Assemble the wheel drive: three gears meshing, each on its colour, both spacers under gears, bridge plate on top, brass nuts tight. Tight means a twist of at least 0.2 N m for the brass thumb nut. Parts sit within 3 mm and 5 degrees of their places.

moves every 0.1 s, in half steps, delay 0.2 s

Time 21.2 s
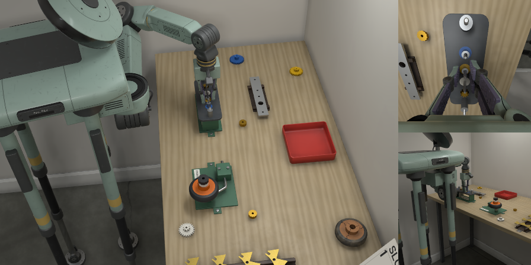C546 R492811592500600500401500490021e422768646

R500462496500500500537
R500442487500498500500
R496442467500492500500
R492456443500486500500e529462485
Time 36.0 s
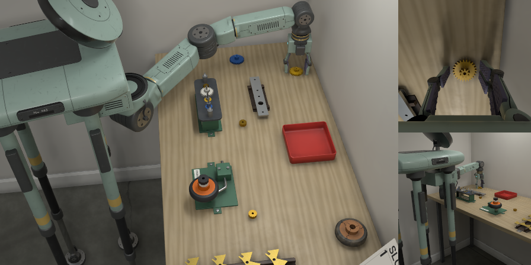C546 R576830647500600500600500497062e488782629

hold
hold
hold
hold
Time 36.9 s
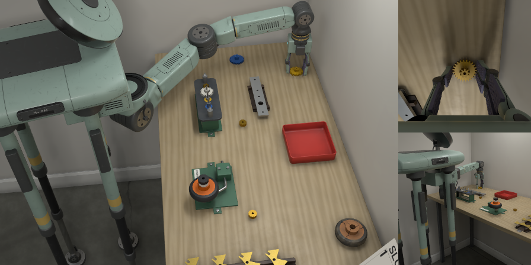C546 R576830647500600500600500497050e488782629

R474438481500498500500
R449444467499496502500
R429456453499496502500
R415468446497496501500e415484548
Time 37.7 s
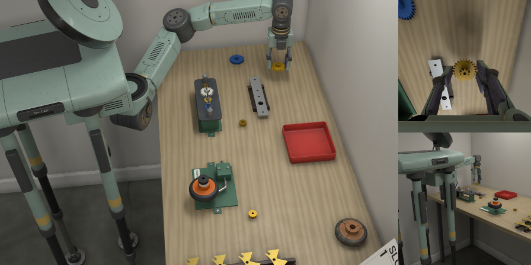C546 R554813633501600501600499501050e468772639

R410474442498494504500
R411472440
R411472440497496501500e436486509
R412474443497494501500e442488506
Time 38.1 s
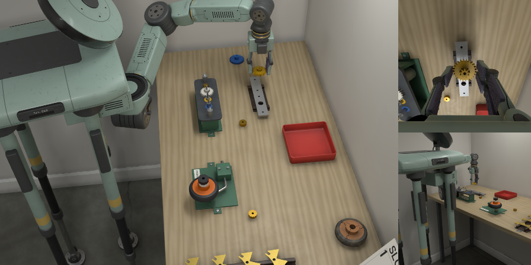C546 R535807621500600501600499505050e452767643

R412474443497494501500
R412472443498494504500
R411472440498496504500
R413474441499496502500
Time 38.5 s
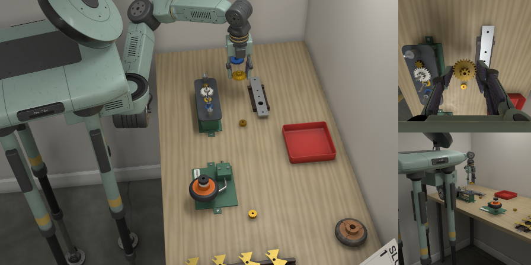C546 R517801608501600501600499509050e438764645

R414474444497496501500e448488493
R427482452497496501500e458496496
R441496461496496503500e468500498
R461514475
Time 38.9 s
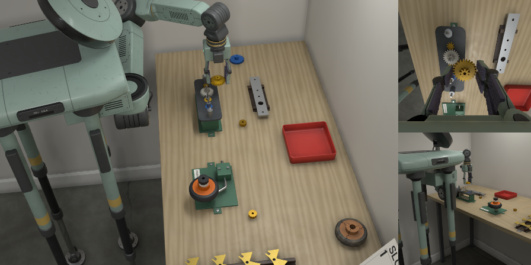C546 R499796596501600501599499512050e426760643

R480528486
R494526495
R499516497500500500500
hold
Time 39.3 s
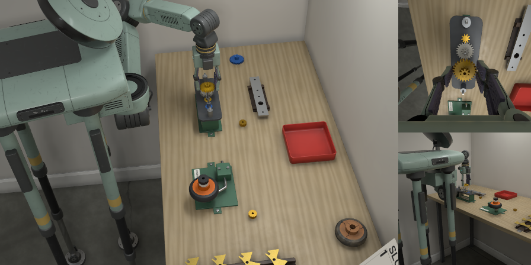C546 R491799592500600500599500513050e421760643

hold
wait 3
R499506502500498500500
R501512503
R501512503
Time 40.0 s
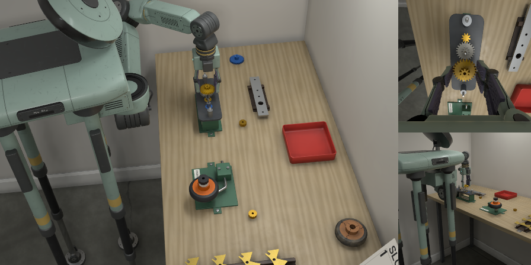C546 R491800592500600500599500514050e421761643

R500512500
R500518500
R500524500
R500524500
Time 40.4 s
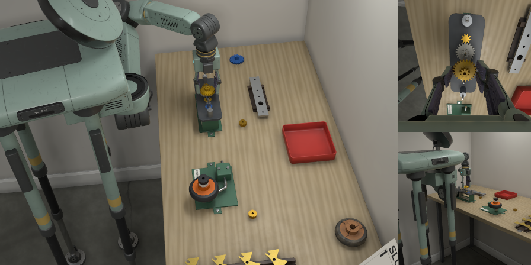C546 R492803592500600500599500514050e420762644

R500518500
R500516500
R500512500
R500506500
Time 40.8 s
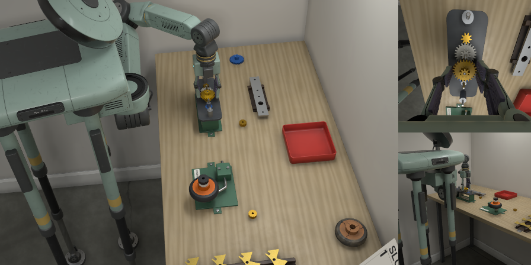C546 R491808592500600500599500514050e420763644

R500502500
hold
hold
R500500500500500500512
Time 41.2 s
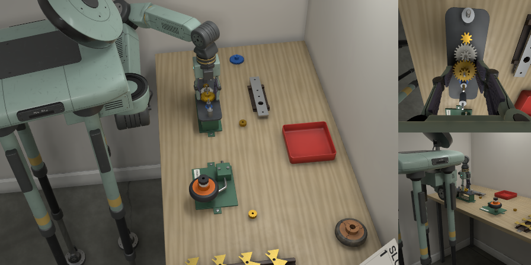C546 R491809592500600500599500514050e420764645

hold
hold
hold
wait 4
R500494500500500500507
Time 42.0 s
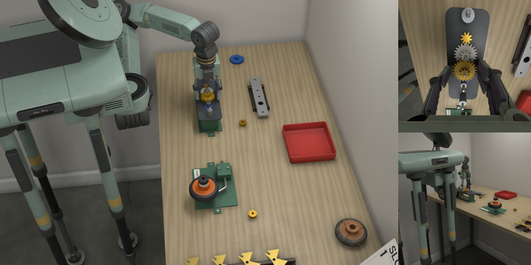C546 R491809592500600500599500514061e420764645

R500482500
R502462505500502500500
R505442513500508500500e506490496
R510440529500516500500e513502502
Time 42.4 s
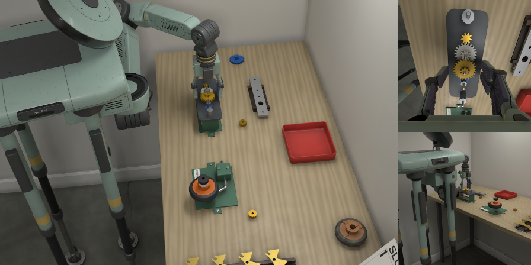C546 R491807592500600500599500514069e420763644

R519454549500528500500
R527478570500542500500e507518508
R534500587500552500500e495516506
R536512597502556501500e492510503
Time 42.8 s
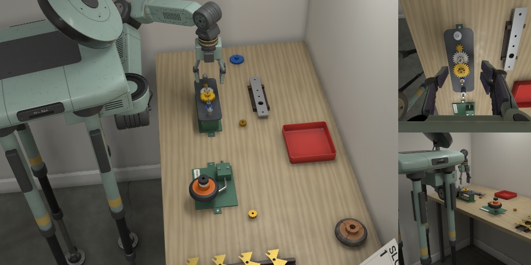C546 R494796600500600499600500498069e422764645

R539520600503560499500e493506501
R537520599501560498500e497504501
R538520602501560498500e500498500
R537520599503558499500e513512506
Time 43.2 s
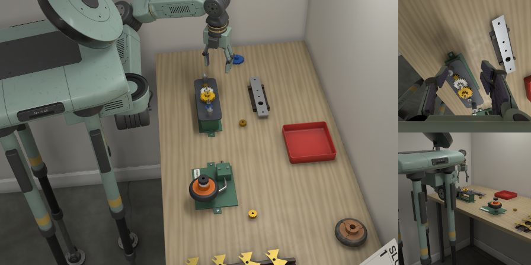C546 R501798617499600499593500463069e421767646

R537520599503558499500e520510505
R538520598503560499500e523502502
R539520600503560499500
R537524599501558498500e535510506
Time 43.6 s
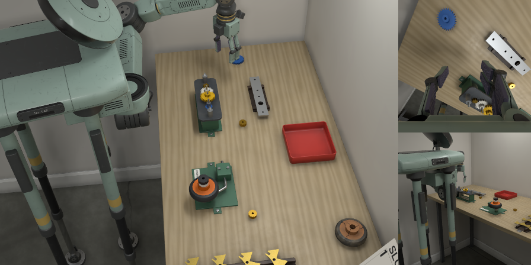C546 R510802641499600499565500424069e424768647

R536534592501554498500e530508503
R529546580504548497500e526518506
R523566559504536497500
R514570535503522499500
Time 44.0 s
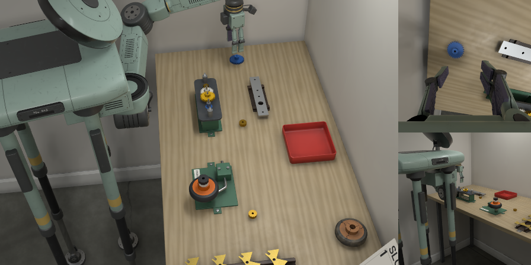C546 R517808661499600499529499404069e431770647

R509562518
R504542506503504499500
R500522500
R500508500
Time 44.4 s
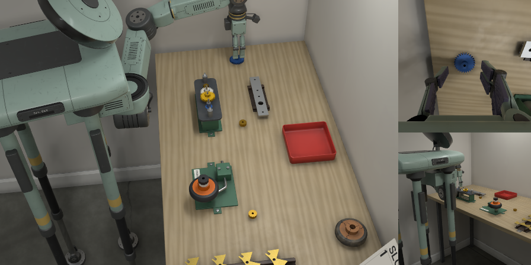C546 R520821668500600500516500401069e433777649

R500502500
hold
hold
hold
R502510501
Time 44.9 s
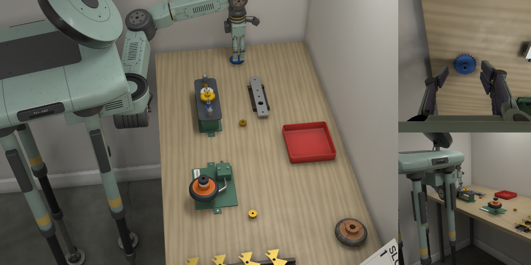C546 R520823668500600500515500401069e433778650

R503520499
R501530498
R500532500
R500526500
R500516500
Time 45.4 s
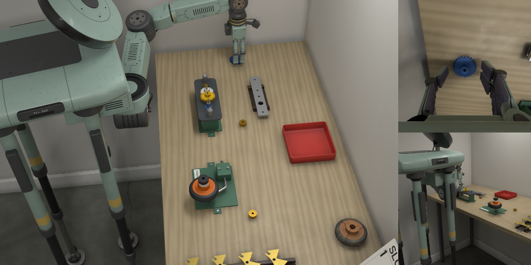C546 R520826668500600500515500401069e432780650

hold
hold
R500500500498500499476
hold
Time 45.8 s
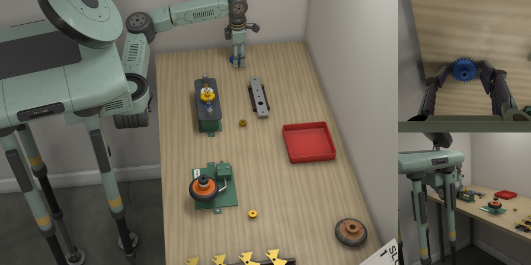C546 R520830668500600500515500401069e432782651

hold
hold
hold
hold
